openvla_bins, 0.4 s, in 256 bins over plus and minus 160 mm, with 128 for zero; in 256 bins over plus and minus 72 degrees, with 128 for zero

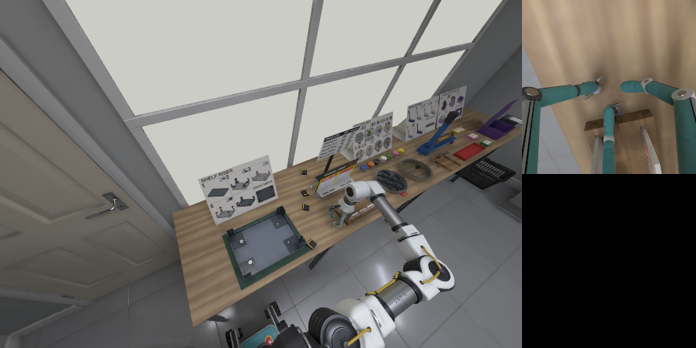R 439 267 1015, 0 66 75, 30 -72 63, 36, tips 0 -25 200, 21 12 199, -21 12 200. Base. Camera 965, -1 -66 -75

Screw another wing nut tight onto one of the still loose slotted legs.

126 131 122 128 128 128 53 128 128 128 128 128 128 128 128 128 128 128 128
